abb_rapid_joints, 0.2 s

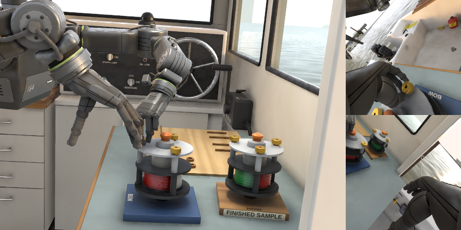R joints 138 100 -118 112 94 -74 -6, 425 -440 268, 0 1 -100, 94 34 0, 81, tips 13 -10 103, 18 89 104, 3 90 105, -11 90 102, -24 88 86. L joints 93 14 -98 90 121 -55 -50, 430 -104 173, 0 -2 -100, 42 91 -1, 6, tips 2 -36 100, 21 -59 106, 4 -49 105, -9 -36 47, -18 -35 42. Torso joints 774. Base. Camera 595 -1068 467, -10 97 -23, 99 12 7
T_ROB_R: MoveAbsJ [138.2,100.3,-118.0,111.6,94.1,-74.1,-6.2], vmax, fine, tool0;
T_ROB_R: g_MoveTo 80.6;
T_ROB_R: Set_thumb [12.5,-10.4,103.3];
T_ROB_R: Set_index [17.7,89.0,104.3];
T_ROB_R: Set_middle [3.3,89.6,105.3];
T_ROB_R: Set_ring [-10.5,89.9,102.2];
T_ROB_R: Set_little [-23.7,87.8,85.8];
T_ROB_L: MoveAbsJ [93.0,14.1,-98.0,89.8,120.7,-54.8,-50.2], vmax, fine, tool0;
T_ROB_L: g_MoveTo 6.1;
T_ROB_L: Set_thumb [2.0,-35.7,99.9];
T_ROB_L: Set_index [21.4,-59.4,106.4];
T_ROB_L: Set_middle [4.0,-49.5,104.6];
T_ROB_L: Set_ring [-8.5,-35.8,47.2];
T_ROB_L: Set_little [-18.1,-35.0,42.4];
Set_torso [774.1];
Set_base [0.0,0.0,0.0];

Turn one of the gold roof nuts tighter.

T_ROB_R: MoveAbsJ [138.3,100.5,-117.8,111.8,94.1,-74.3,-6.2], vmax, fine, tool0;
T_ROB_L: MoveAbsJ [93.3,14.3,-98.2,90.8,120.7,-54.9,-49.6], vmax, fine, tool0;
T_ROB_L: g_MoveTo 15.3;
T_ROB_L: Set_thumb [5.0,-27.7,101.9];
T_ROB_L: Set_index [20.4,-63.4,105.4];
T_ROB_L: Set_middle [5.0,-57.5,104.6];
T_ROB_L: Set_ring [-8.6,-34.8,48.2];
T_ROB_L: Set_little [-18.1,-34.0,43.4];
Set_base [0.0,-0.2,0.0];
